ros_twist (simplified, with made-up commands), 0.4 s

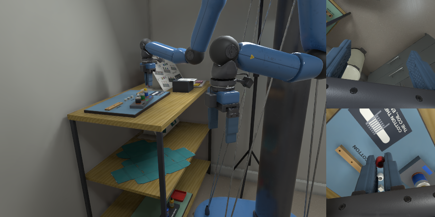R 358 -558 946, 0 -1 -100, -46 89 -1, 15. L 288 216 939, 0 0 -100, 0 100 0, 94. Base. Camera 578 749 1200, -21 -93 -30, -97 24 -5

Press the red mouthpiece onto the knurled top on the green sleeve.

right_twist: {linear: {x: 0.089, y: 0.213, z: 0.052}, angular: {x: -0.01, y: 0.00, z: -0.16}}
right_gripper: {position: 0.000}
left_twist: {linear: {x: 0.000, y: 0.000, z: 0.000}, angular: {x: 0.00, y: 0.00, z: 0.00}}
left_gripper: {position: 0.094}
cmd_vel: {linear: {x: 0.000, y: 0.000}, angular: {z: 0.000}}
